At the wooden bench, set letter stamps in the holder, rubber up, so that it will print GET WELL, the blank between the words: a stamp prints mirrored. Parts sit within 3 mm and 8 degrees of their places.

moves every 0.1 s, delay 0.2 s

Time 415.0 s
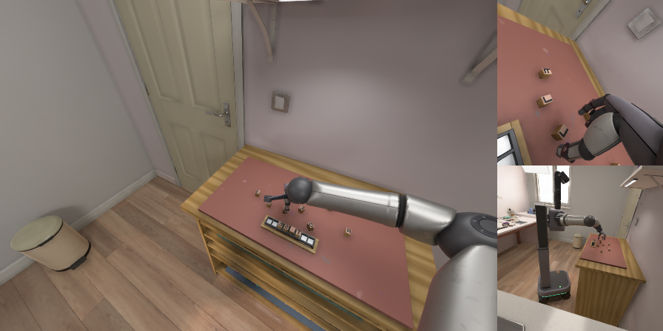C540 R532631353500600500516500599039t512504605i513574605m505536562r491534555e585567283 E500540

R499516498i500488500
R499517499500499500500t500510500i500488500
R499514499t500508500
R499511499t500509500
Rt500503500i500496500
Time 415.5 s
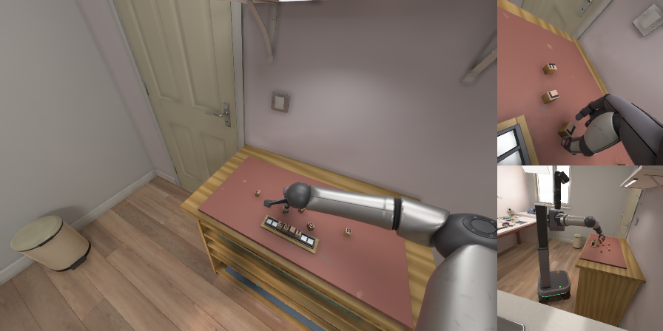C540 R532637352500600500515500599019t512517605i513560606m505536562r491534555e585569284 E500540

Rt500502500i500499500
R500500500t500504499i500494499m500500499r500500499
Rt500502500i500499500m500500501r500499500e502505499
Rt500504499i500495499m500500499
Rt501507498i501493498m500500498r500500498
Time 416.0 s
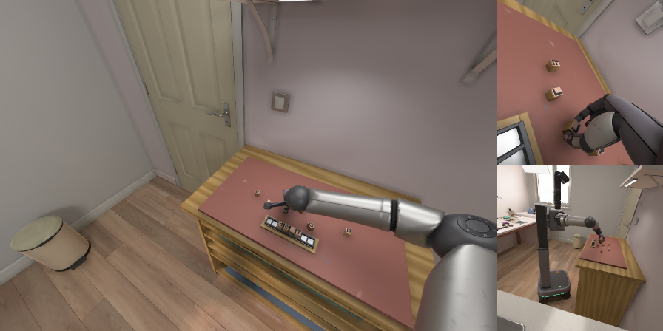C540 R532639352500600500515500599009t512523605i513554605m505536562r491534555e585570284 E500540

Rt501506498i501494498
Rm500500497
R499495499i501494499m500500497r500500498
R499489499t500506499r500500498
R497480497500501500500t500507499m500500497r500500498
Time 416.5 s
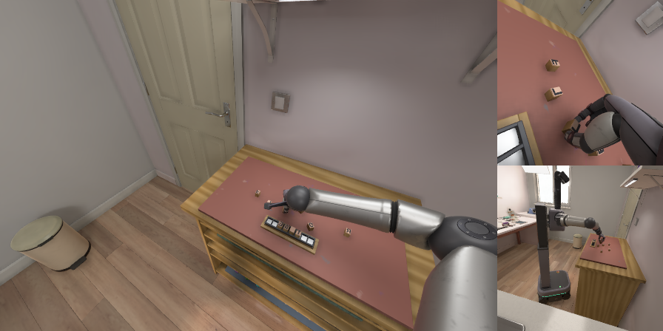C540 R532639352500600500515500599008t513524604i513553605m506537559r491534553e585571284 E500540

R495472494499504502500t500506499r500500498
R491470487497509504500t500505499i500495498r500501498
R486473479495515508500t500503499i500496499
R482482472494520510500t500502499i500497499m500500501r500501500
R480492468494523512500t500502500i500498500m500500502r500500502
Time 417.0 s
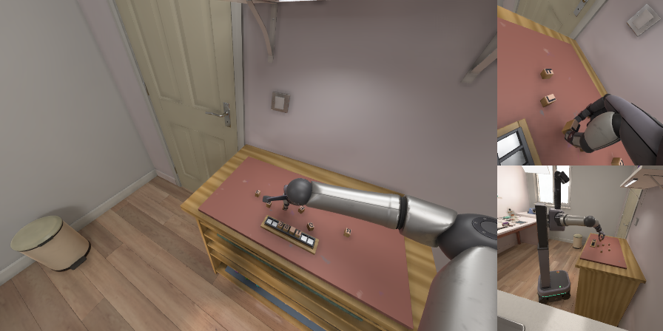C540 R530630350497600498521502598008t512524604i513553605m506537556r491535550e586568283 E500540

R481500469494522512500
R484503473495518511500m500500502r500499502
R488503481497513508500
Rt500502499m500500502r500499501
Rt500501499i500498499r500500501
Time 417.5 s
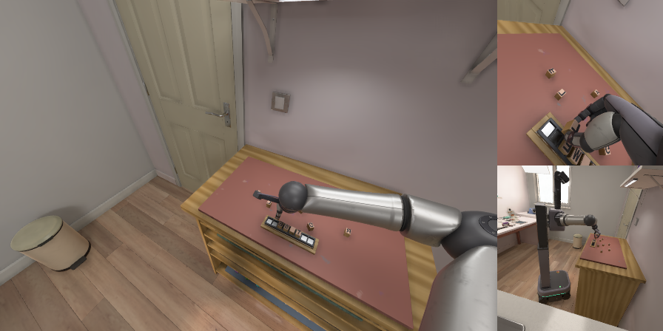C540 R522628338479598494547516587009t512524605i513554606m506536558r491534552e585566283 E500540

hold
Rm500500501r500500501
Rt500502500
R499500499t501507499i501494499
R498504498501500499500t501508498i501493498m500500498r500501498
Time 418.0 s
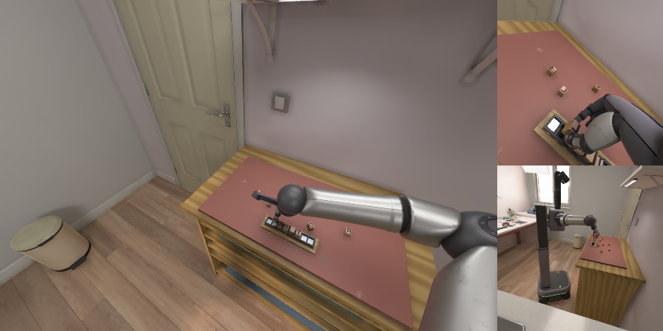C540 R521628336476597494550517585009t512523604i513553605m506536560r491534553e585566283 E500540

R497508498502501498500m500500497r500500498
R497510498t501505499i501494498r500500498
R498510499t501504500i501496499m500500498r500500498
R499508500i501495499e499507502
R499506500t500505499
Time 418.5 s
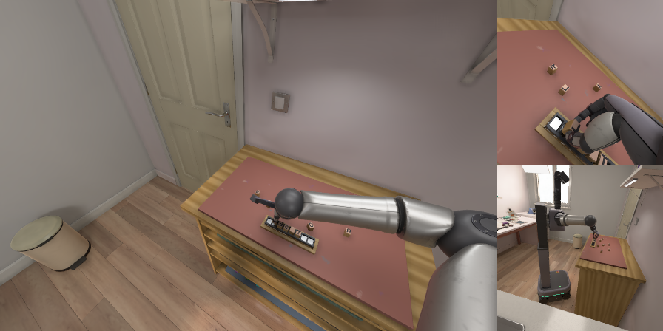C540 R521630336478597496551515585008t513524604i513553605m506536557r491534551e585566284 E500540

R500504500499500499500t500504499i500496499
R500502501498499497500t500503499i500497499m500500501r500500501
R498502502494498493500i500498499r500500502
R496502503491497489500t500502500i500498500m499500502
R495502503490498490500r500500502
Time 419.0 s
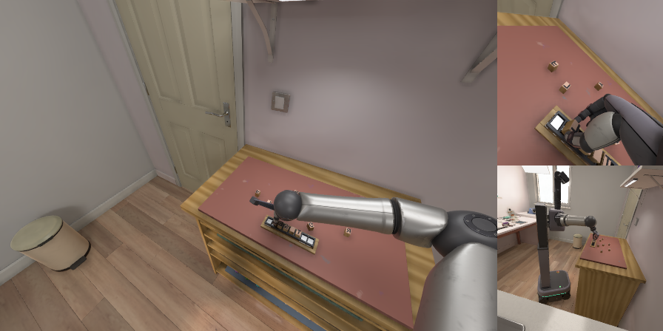C540 R521633336480598494551516585009t513524605i513553605m506536557r491535550e584568285 E500540

R496502502492498494500i500498500m500500502
R498501500495499497500
Rt500502499m500500502r500500501
hold
Ri500499499
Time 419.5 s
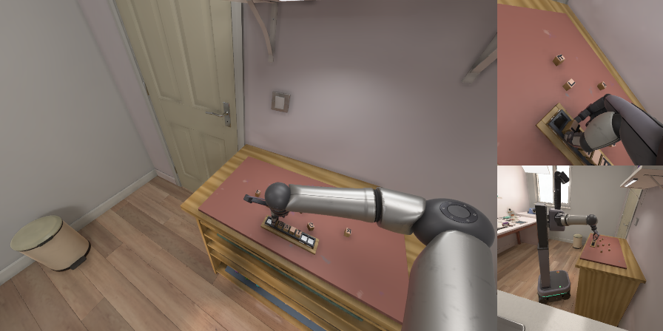C540 R520634337490598483550520584009t512523605i513553606m506536559r491534553e578566289 E500540

hold
Rr500499501
R499500500499500501500t500503500i500497500
R499501500498500501500t500507499i501493499m500500499r500500499
R499501500499500500500t501509498i502491498m500500497r500500498
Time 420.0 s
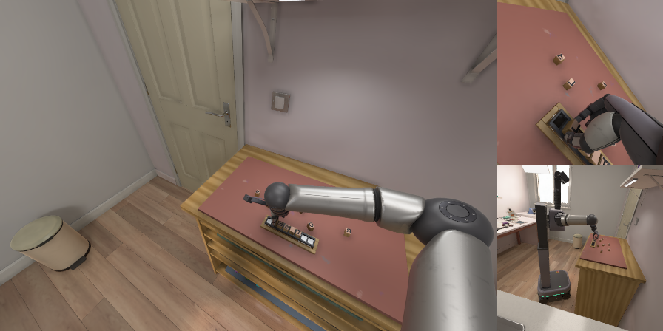C540 R520634337490598482550520584009t512523604i513554605m505536560r491534554e578566290 E500540

R499501498502500498500t500507498i501492498
R498501497506500496500t501506499i501494499m500500497r500500498
R497501496509500495500t500504499i500496499
R497501496511500494500m500501500r500501499
R496502495512500493500t500503500i500496499m500500501
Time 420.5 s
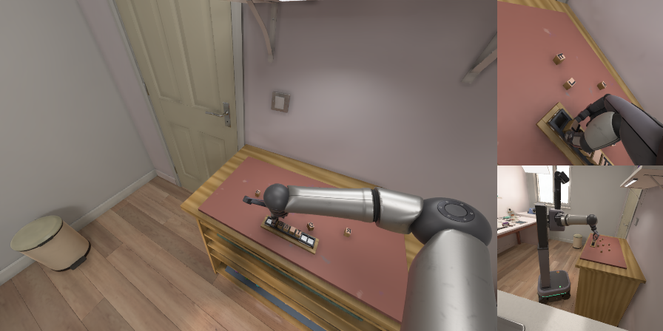C540 R520634337492599485551517584008t512524605i513553606m505536557r491534552e577566290 E500540

R497501496510500494500t500502500m500500502r500500501
R497501497507500496500m500500502r500500502
Ri501497499m500500502
Rt500500499i500500499m500500502r500499504
Rm500500502
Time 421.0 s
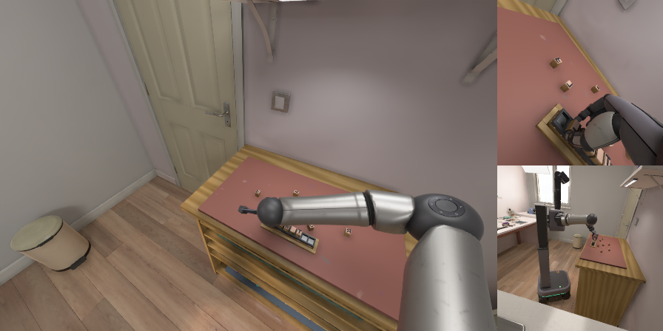C540 R520635336500600499551501586008t512524605i513554606m505537559r491534552e575565291 E500540

Rm500500502
Rt501501500m500500502
hold
hold
hold
